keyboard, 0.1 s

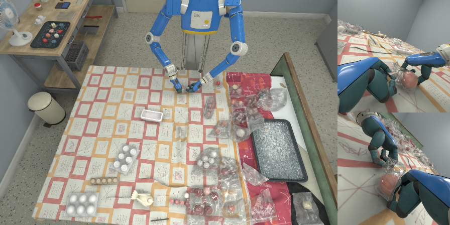R 69 1327 1006, 1 100 0, 52 0 -85, 0, tips 17 36 105, 20 48 106, 6 43 74. L 142 1302 1014, -84 50 20, 23 -1 97, 0, tips 12 -44 105, 19 -53 109, 7 -45 63. Base. Camera 2072, -1 86 51, 100 1 0

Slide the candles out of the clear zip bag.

R> thumb 1 5 -3 index 1 -4 -4
